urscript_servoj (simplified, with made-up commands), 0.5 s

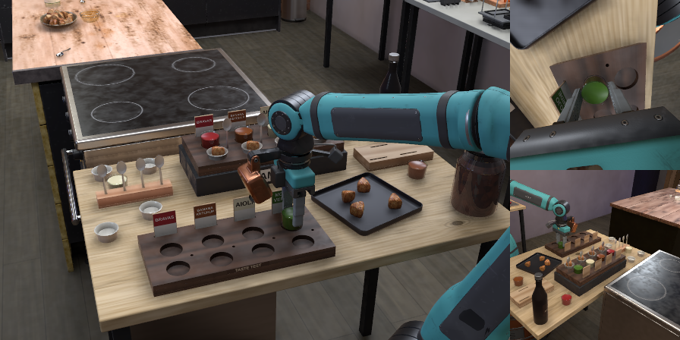R joints -24 -27 132 0 75 -60, 347 131 867, 0 0 -100, -99 10 0, 48. Camera -599 651 1587, 79 -36 -50, -42 -91 0
servoj([-0.4254, -0.4656, 2.3024, 0.0035, 1.3075, -1.0440])
rq_move(144)

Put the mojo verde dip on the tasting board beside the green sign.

servoj([-0.4245, -0.4617, 2.3147, 0.0039, 1.2921, -1.0452])
rq_move(119)
